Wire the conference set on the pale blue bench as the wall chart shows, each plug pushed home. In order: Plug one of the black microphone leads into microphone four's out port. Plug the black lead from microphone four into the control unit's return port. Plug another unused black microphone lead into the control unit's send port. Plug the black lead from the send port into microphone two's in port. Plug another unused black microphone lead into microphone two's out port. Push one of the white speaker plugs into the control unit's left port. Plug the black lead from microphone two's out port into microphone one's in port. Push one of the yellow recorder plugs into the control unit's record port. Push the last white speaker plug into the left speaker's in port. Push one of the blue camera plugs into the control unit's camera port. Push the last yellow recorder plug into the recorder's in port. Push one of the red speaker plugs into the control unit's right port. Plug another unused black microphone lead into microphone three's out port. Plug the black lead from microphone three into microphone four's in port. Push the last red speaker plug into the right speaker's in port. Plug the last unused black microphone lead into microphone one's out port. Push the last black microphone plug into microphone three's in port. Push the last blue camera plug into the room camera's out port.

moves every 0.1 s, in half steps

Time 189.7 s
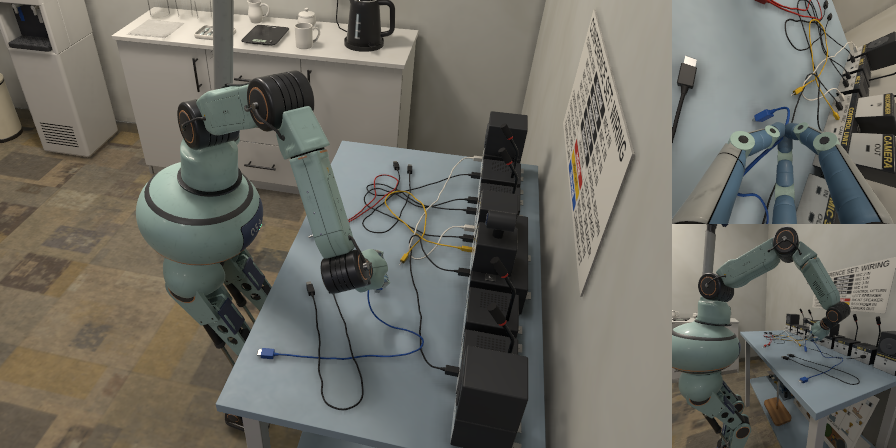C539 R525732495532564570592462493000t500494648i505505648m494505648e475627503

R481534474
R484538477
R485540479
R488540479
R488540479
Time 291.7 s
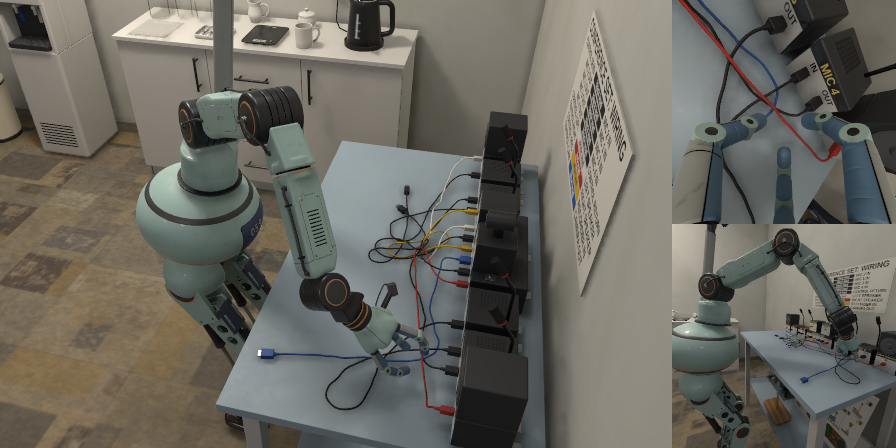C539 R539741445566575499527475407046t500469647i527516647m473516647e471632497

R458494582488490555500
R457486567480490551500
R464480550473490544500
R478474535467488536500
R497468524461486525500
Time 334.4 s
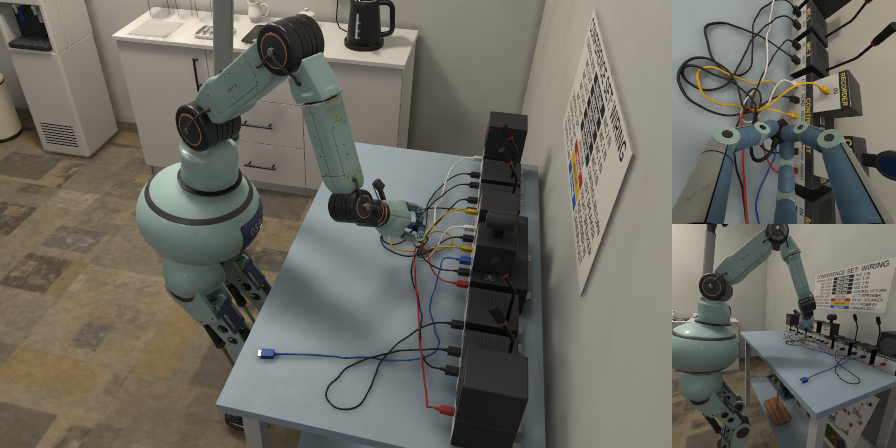C539 R551722524569558543570459442006t500484645i504502642m491509644e479609526

R495518415501556494500i488493491
R496526412501556494500
R499534410501556494500
R507548407498556494500
R514558409498554494500
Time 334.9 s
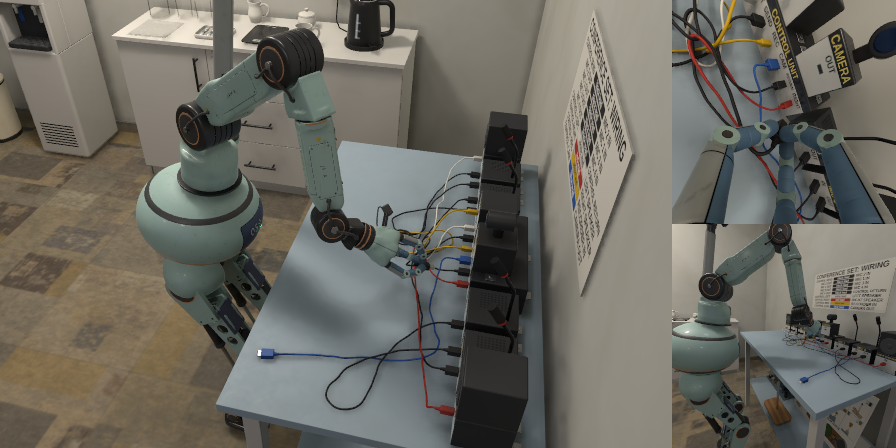C539 R551730498585553503530458414005t500484646i503501641m491509644e480615520

R529556427499544496500
R543546450498532497500
R546534467498520497500
R542522483499512498500
R530512491
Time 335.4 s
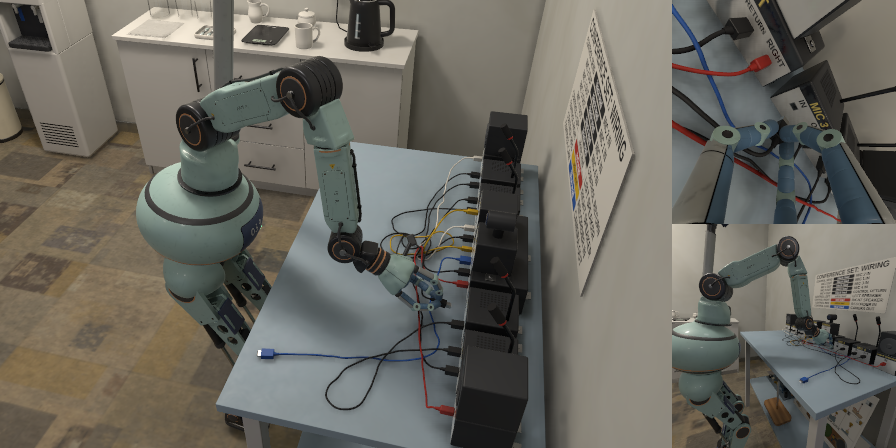C539 R561742483584551480504457410005t500484646i503501641m491509644e489627517

R521508495t500513493i491495494m513489491
R510504497t500510495i494497496m509491494
R504502499
R503502500
hold
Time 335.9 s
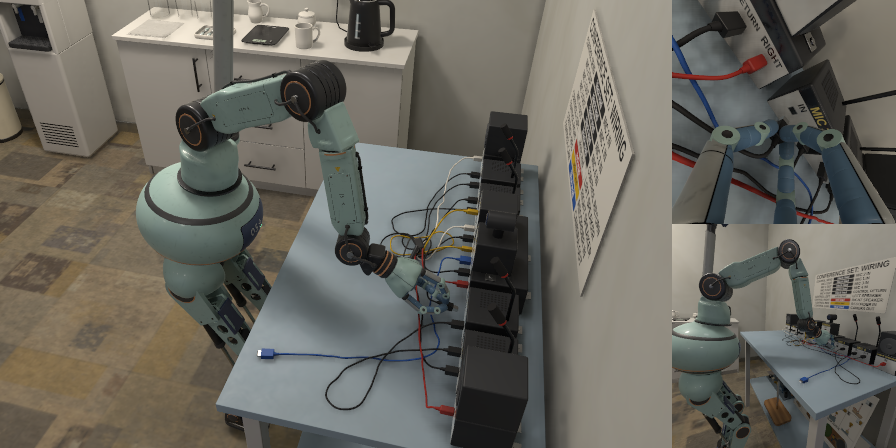C539 R564743483584551479504457410006t500484646i503501641m491509644e490629518

hold
hold
R503502498502500486500
R508504497505500472500
R509506496506500467500t500512494m510490493
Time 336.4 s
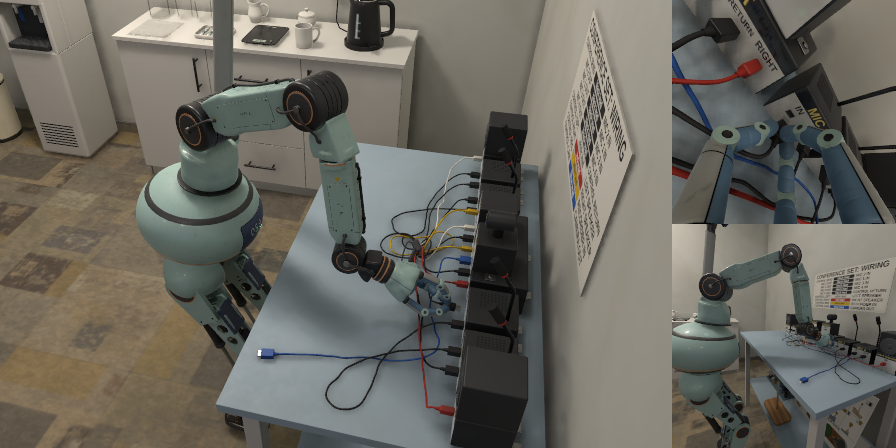C539 R565743482590540480498459409006t500484646i503501641m491509644e491634515

R509504496506500467500t500513493i491496494m512488491
R505502497504500478500t500515492i489494492m515487490
Rt500516492m515487489
R500500500t500511495i494497497m509490494
hold
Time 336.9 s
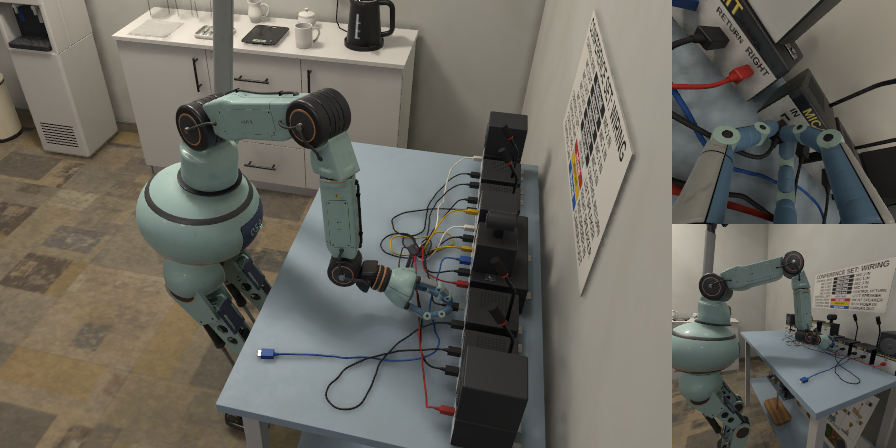C539 R566743482594528481493461408006t500484646i503501642m491509644e493641512

hold
R504500499i494497496
R509500499
R510500497
R510500497
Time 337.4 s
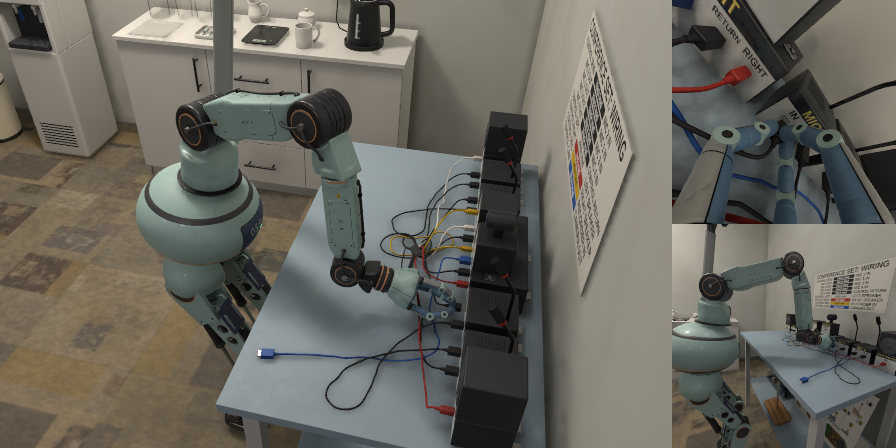C539 R567743482594528481493461408006t500484646i503501641m490509645e493642512

R512500496
R512500496t500514493i492496494m513489491
R510500497t500516491i490495492m515488489
Ri489494492m516487489
hold
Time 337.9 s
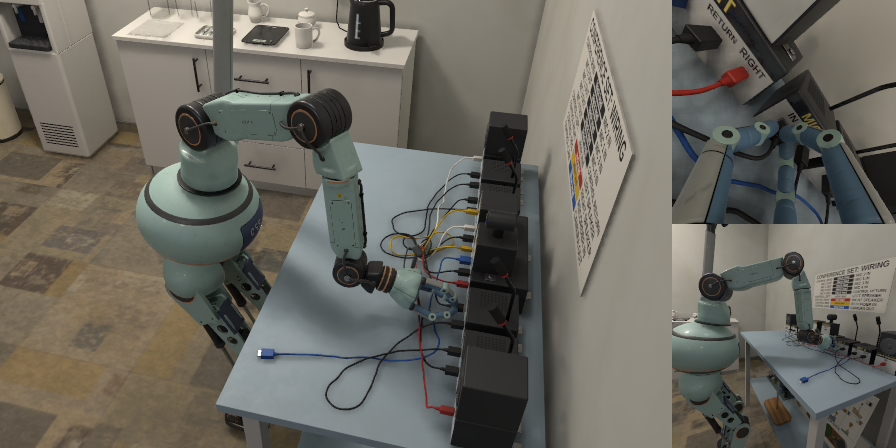C539 R569743481594529481493461408005t500484645i503501641m491509644e493642513

hold
Rt500522487i483490485m523483482
Rt500525485i480489482m525481479
Rt500525484i479488481m526481478
hold
R506502498
R509502499
